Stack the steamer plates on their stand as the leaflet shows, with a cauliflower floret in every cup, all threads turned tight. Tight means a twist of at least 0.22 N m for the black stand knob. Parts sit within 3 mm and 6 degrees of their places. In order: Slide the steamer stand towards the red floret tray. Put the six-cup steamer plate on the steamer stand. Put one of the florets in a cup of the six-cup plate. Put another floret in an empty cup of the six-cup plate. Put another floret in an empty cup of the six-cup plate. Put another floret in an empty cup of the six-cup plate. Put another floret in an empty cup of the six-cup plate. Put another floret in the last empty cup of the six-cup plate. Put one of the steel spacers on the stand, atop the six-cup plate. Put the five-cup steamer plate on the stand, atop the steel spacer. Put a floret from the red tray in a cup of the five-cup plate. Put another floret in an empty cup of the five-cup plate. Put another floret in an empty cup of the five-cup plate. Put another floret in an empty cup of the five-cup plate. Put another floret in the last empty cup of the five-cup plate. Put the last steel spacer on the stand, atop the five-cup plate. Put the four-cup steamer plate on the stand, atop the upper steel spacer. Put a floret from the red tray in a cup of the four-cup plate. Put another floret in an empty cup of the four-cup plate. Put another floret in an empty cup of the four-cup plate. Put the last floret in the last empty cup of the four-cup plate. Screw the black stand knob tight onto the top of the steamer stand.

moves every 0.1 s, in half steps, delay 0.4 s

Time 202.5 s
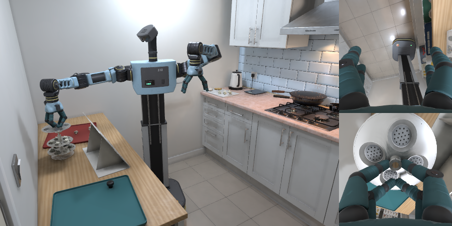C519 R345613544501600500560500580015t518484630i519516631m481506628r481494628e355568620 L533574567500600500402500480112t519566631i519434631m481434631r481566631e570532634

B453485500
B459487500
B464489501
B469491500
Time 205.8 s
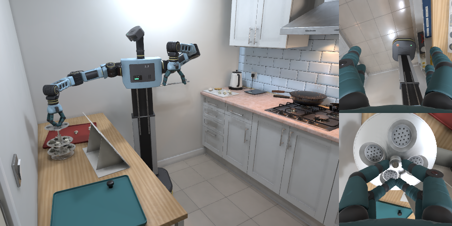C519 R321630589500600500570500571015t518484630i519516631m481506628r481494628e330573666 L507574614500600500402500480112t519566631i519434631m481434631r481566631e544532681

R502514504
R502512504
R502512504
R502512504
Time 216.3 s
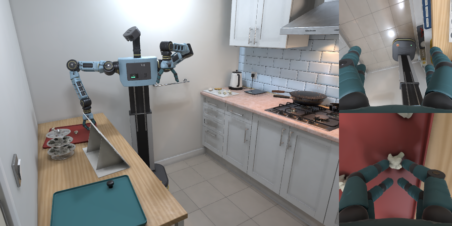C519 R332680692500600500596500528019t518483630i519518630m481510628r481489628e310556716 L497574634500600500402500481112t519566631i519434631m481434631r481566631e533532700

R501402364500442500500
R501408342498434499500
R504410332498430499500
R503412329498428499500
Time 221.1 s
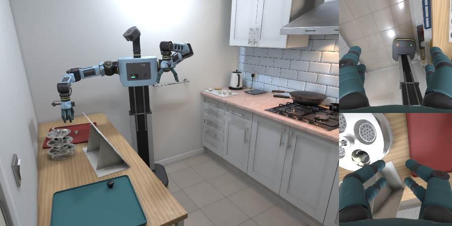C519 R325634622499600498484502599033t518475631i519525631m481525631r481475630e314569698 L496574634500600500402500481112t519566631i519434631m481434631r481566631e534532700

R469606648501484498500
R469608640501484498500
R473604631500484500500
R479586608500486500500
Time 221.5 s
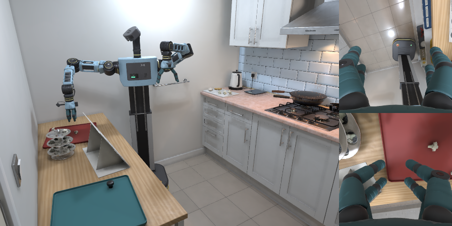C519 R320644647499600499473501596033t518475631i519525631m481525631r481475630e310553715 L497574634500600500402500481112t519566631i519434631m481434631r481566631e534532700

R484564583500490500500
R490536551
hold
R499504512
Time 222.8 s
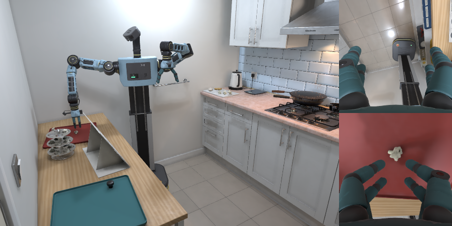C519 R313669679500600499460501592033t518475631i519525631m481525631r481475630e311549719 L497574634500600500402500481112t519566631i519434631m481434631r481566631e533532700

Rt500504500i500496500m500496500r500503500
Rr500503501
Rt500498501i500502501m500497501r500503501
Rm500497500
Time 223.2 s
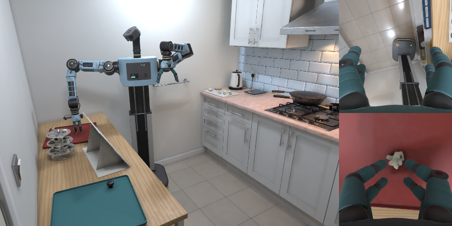C519 R313679679501600500456500590028t518478631i519522631m481522631r481478630e310556715 L497574634500600500402500481112t519566631i519434631m481434631r481566631e533532700

Ri500501500m500496500r500504500
Rt500502499i500497499m500498499r500502499
Rt500506499i500491498m500494498r500506498
Rt500505500i500495500m500498500r500503500
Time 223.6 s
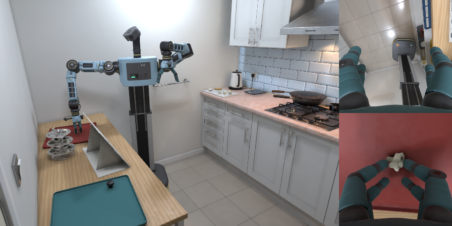C519 R313680679500600500456500590024t518480631i519521631m481519631r481481631e310557714 L497574634500600500402500481112t519566631i519434631m481434631r481566631e534532700

Rt500501500i500498499r500501500
Rt500504499i500493498m500496499r500504499
Rt500505497i500490496m500493497r500507497
R502494501t500505498
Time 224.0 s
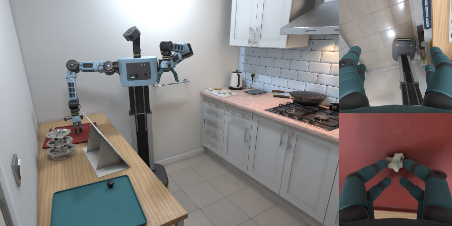C519 R313681679500600500456500590024t518479631i519520631m481515630r481484630e310557714 L497574634500600500402500481112t519566631i519434631m481434631r481566631e533532700

R502476501t500507498i500489497m500494498r500506498
R498452499500504500500i500490497
R490424486500524500500m500498500r500502500
R478404468500550500500e505452537
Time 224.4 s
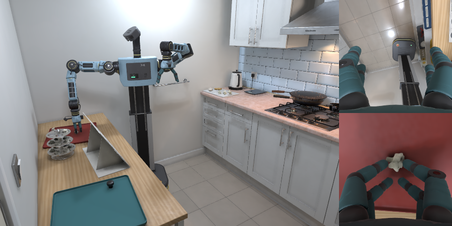C519 R313680679500600500456500590023t518480631i519520631m481512630r481487630e310557714 L497574634500600500402500481112t519566631i519434631m481434631r481566631e534532700

R467400449500576500500e504464534
R459406435500594500500e502480526
R454416429500604500500
R450422424500610500500
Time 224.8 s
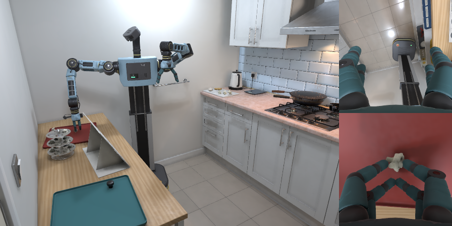C519 R312675679500600500458500591022t518481631i519519631m481507628r481493628e310553716 L497574634500600500402500481112t519566631i519434631m481434631r481566631e534532700

R452424425498610499500
R453424423498610499500
R452424425500610500500
R452424425500610500500
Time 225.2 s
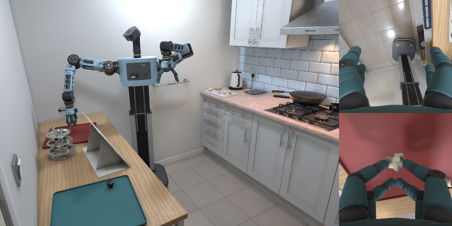C519 R306660670500600500501500600022t518481631i519519631m481507628r481493628e311548721 L497574634500600500402500481112t519566631i519434631m481434631r481566631e533532700

R452426425500610500500
R450426426500610500500
R452426425500610500500
R453426426500610500500
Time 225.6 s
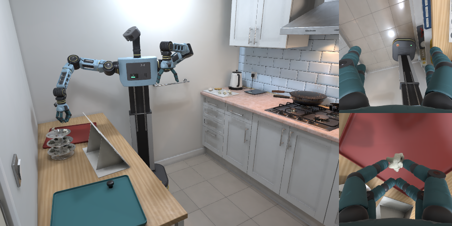C519 R298649658500600500557500582022t518481631i519519631m481507628r481493628e311549719 L497574634500600500402500481112t519566631i519434631m481434631r481566631e534532700

R452428427499610502500
R453430430499608502500
R459440439499594502500
R469452453500576500500
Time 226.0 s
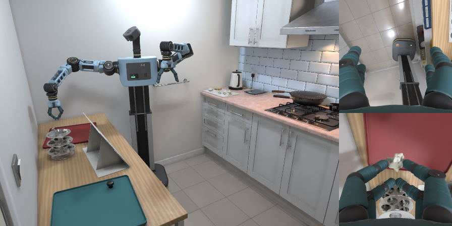C519 R290637645501600500593499536022t518481631i519519631m481507628r481493628e310554714 L497574634500600500402500481112t519566631i519434631m481434631r481566631e534532700

R481470471500548500500
hold
hold
R501496503501502503500
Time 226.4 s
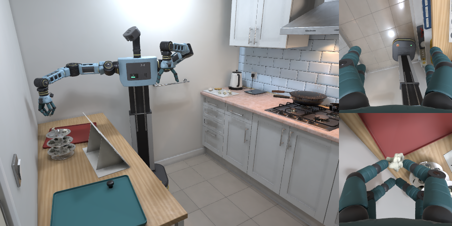C519 R283626634501600500598499480022t518481631i519519631m481507628r481493628e312563705 L497574634500600500402500481112t519566631i519434631m481434631r481566631e534532700

hold
hold
hold
R503498502
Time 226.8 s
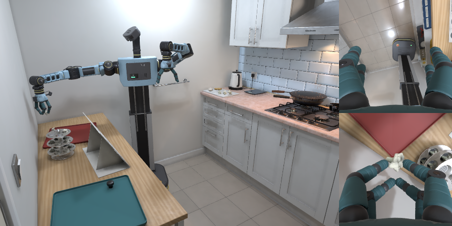C519 R280623630501600500592499460022t518481631i519519631m481507628r481493628e314567699 L497574634500600500402500481112t519566631i519434631m481434631r481566631e534532700

hold
hold
R506496506
hold
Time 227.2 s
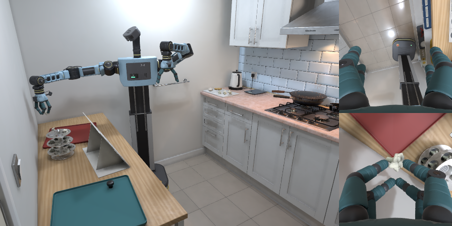C519 R280623630500600500592500460022t518481631i519519631m481507628r481493628e314567699 L497574634500600500402500481112t519566631i519434631m481434631r481566631e534532700

hold
R502498504
hold
hold
hold
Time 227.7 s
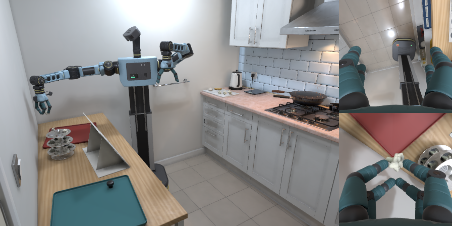C519 R280623630500600500592500460022t518481631i519519631m481507628r481493628e314567699 L497574634500600500402500481112t519566631i519434631m481434631r481566631e534532700

B503501500
B510503500
B520506500
B530510501
B539513501
B547515501
B552516501
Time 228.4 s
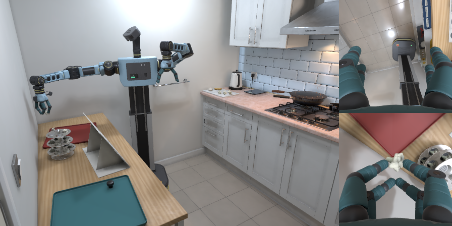C519 R281623629500600500592500460022t518481631i519519631m481507628r481493628e314567698 L497573633500600500402500481112t519566631i519434631m481434631r481566631e534532699

B553517501
B552517501
B550516501
B545514501
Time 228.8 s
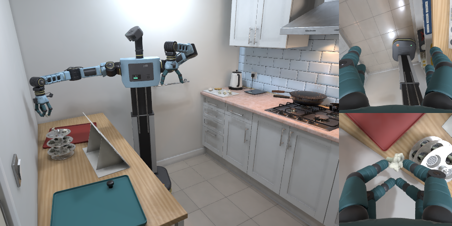C519 R289623615500600500592500460022t518481631i519519631m481507628r481493628e322567684 L505574619500600500402500481112t519566631i519434631m481434631r481566631e542532685

B537512500
B527509500
B517506500
hold
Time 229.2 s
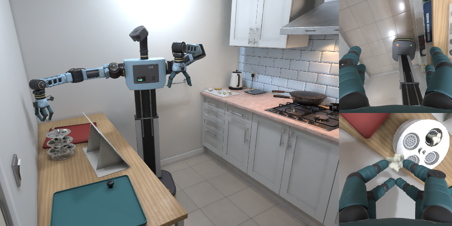C519 R300623594500600500592500460022t518481631i519519631m481507628r481493628e333567664 L517574599500600500402500480112t519566631i519434631m481434631r481566631e553532666

hold
hold
hold
hold
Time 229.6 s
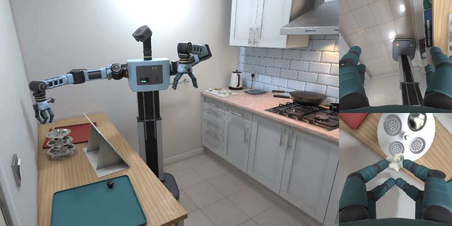C519 R307623582500600500592500460022t518481631i519519631m481507628r481493628e339567653 L523574588500600501402500480112t519566631i519434631m481434631r481566631e560531656

hold
hold
hold
hold
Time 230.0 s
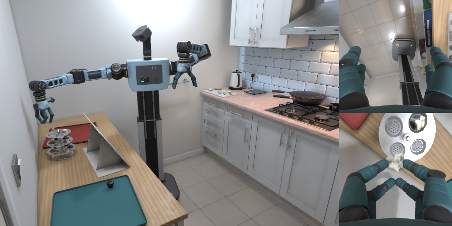C519 R306623584500600500592500460022t518481631i519519631m481507628r481493628e339567653 L522573590500600500402500480112t519566631i519434631m481434631r481566631e560532655

hold
hold
hold
R502516501500518500500
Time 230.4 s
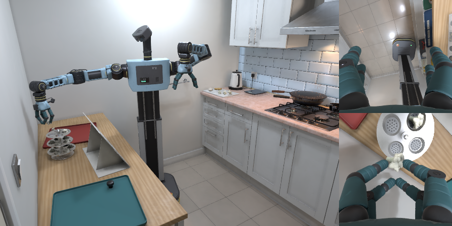C519 R307623583500600500592500460022t518481631i519519631m481507628r481493628e339567653 L523574588500600500402500480112t519566631i519434631m481434631r481566631e560532655

R499536504500534500500
R498550506500548500500
R498554506500550500500
R499538504500538500500
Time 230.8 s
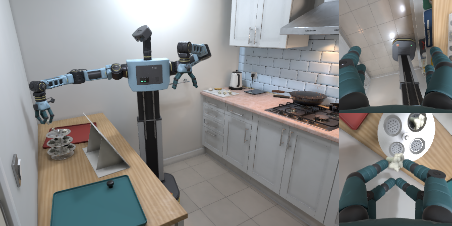C519 R306623583500600500592500460022t518481631i519519631m481507628r481493628e339567653 L523574589500600500402500480112t519566631i519434631m481434631r481566631e559532655

hold
hold
hold
hold
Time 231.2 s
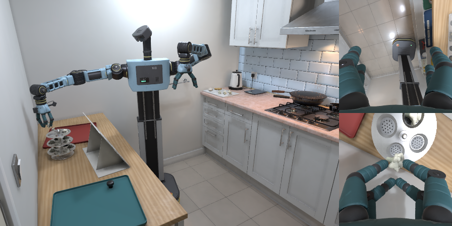C519 R306629583501600500582500443022t518481631i519519631m481507628r481493628e340569652 L523574589500600500402500480112t519566631i519434631m481434631r481566631e560532655

hold
hold
hold
R501498503
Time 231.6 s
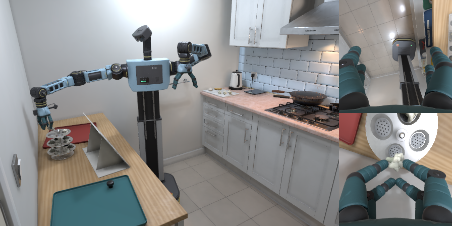C519 R306632583500600500576500435022t518481631i519519631m481507628r481493628e340570652 L523574588500600500402500480112t519566631i519434631m481434631r481566631e560532655

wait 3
R504520505499500502500
R504542505
R503560507
R504562505t500505499i500492498
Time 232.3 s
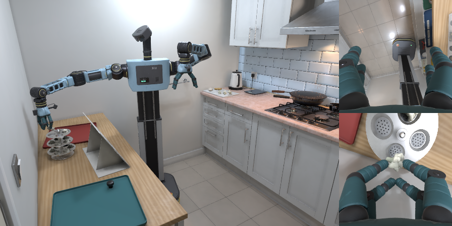C519 R305632583500600500576500435022t518481631i519519631m481507628r481493628e340570652 L523574589500600500402500480112t519566631i519434631m481434631r481566631e560532655

R503544507t500502500i500497500m500499500r500501500
R502524504t500499500i500501500m500501500r500499500
Rt500497500i500503500m500503500r500497500
Rt500495499i500505499m500506500r500494500
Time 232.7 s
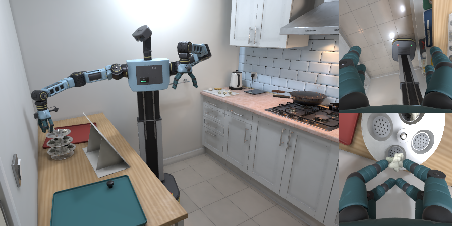C519 R306638583500600500576500435022t518481631i519519631m481507628r481493628e340571651 L523574589500600500402500480112t519566631i519434631m481434631r481566631e560532655

Rt500493500i500506500m500514502r500487502
Rt500497500i500503500m500514502r500487502
Rm500511502r500489502
R502494504m500507501r500493501
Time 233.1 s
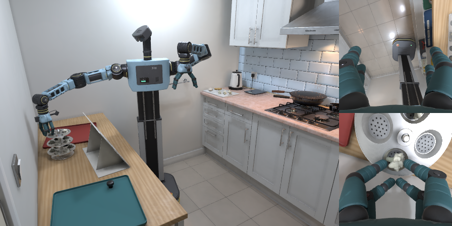C519 R306643584500600500576500435025t518479631i519521631m481508628r481492629e341573651 L523574588500600500402500480112t519566631i519434631m481434631r481566631e560532655

R502476504
R502456508500498500500
R496444524500482500500
R488444547500462500500
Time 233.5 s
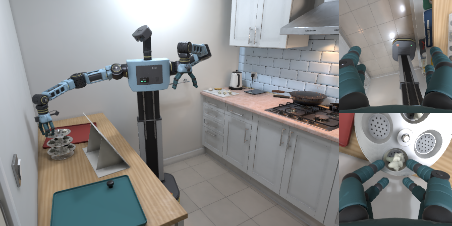C519 R306643584500600500576500435034t518474631i519525631m481522630r481478630e341573651 L523574589500600500402500480112t519566631i519434631m481434631r481566631e560532655

R478458576500436500500
R466472600500414500500
R461486616500400500500
R458496624501394498500
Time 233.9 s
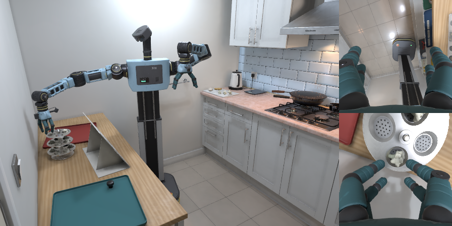C519 R305637585500600500579500438034t518475631i519525631m481524631r481476631e340571652 L523574588500600500402500480112t519566631i519434631m481434631r481566631e560532655

R458500626501392498500e499434562
R458502626501392498500e502450562
R458502626500392500500e502460562
R456502627500392500500e503470560
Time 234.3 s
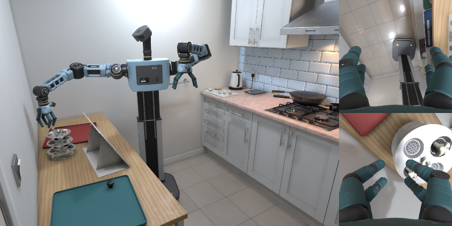C519 R300633599499600500598501478034t518475631i519525631m481525631r481476631e337558662 L523574589500600500402500480112t519566631i519434631m481434631r481566631e560532655

R456502627502392501500e503480557
R457504625502390501500
R458504626502390501500
R458504624502390501500
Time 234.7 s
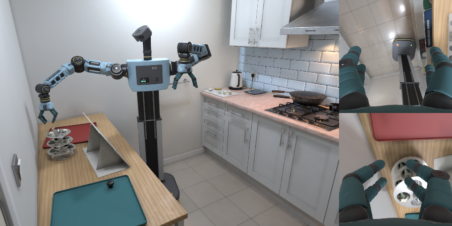C519 R293634618500600499594501535034t518475631i519525631m481525631r481476631e337548672 L523574589500600500402500480112t519566631i519434631m481434631r481566631e559532655

R458504624502392501500
R460504620502394501500
R466502605500410500500
R474502581500428500500
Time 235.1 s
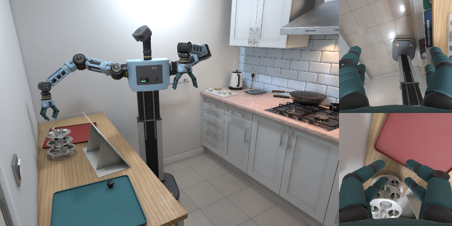C519 R286635637500600499559501581034t518475631i519525631m481525631r481476631e337545682 L523574589500600500402500480112t519566631i519434631m481434631r481566631e559532655

R485500550500456500500
R494500527502476501500
hold
hold
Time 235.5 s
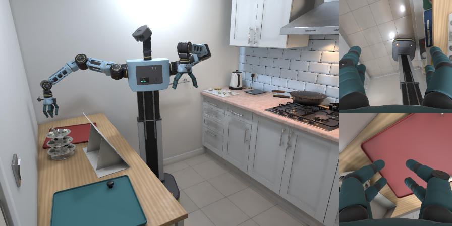C519 R280635654500600499509501600034t518475631i519525631m481525631r481476631e338545690 L523574589500600500402500480112t519566631i519434631m481434631r481566631e559532655

hold
hold
B499500500
B492498500
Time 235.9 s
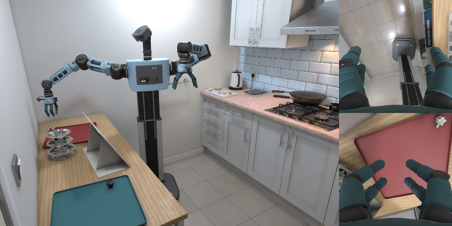C519 R278636659500600500494500600034t518475631i519525631m481525631r481476631e339547693 L523574589500600500402500480112t519566631i519434631m481434631r481566631e559532655

B480493500
B465488500
B453485500
B445482500
B441481500
